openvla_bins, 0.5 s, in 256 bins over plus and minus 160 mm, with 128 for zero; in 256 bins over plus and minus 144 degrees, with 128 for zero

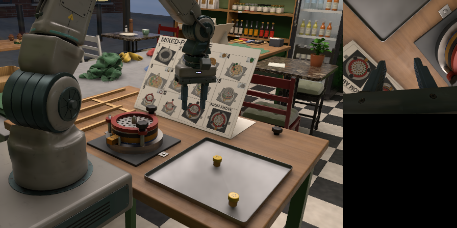R 66 -26 963, -3 93 36, -96 8 -28, 46. Base. Camera 437, 3 -93 -36

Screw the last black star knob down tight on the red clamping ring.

236 153 118 130 82 110 107 128 128 128
